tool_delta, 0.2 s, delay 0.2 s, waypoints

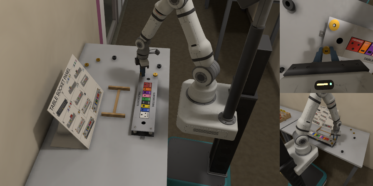R 32 1086 1353, 0 100 0, 26 0 -97, 25. Base. Camera 1145, 1 68 73, 100 -1 0

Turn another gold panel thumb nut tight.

R499500500500499502514 B500500500
